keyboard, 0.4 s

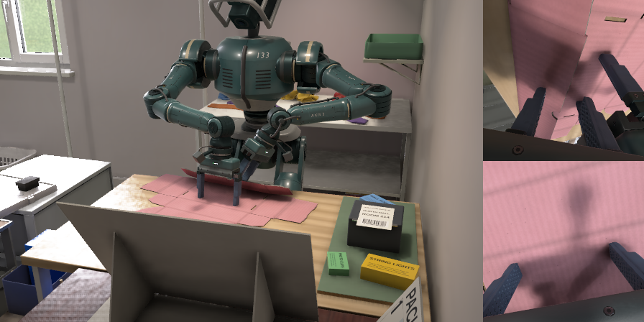R -77 578 1295, -7 99 -12, -88 0 48, 110. L -9 535 1344, -54 83 -11, -44 -39 -81, 44. Base. Camera 594, -1 34 94, 100 2 0

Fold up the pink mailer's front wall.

L> d26 f12 w45 i13 l7 x1
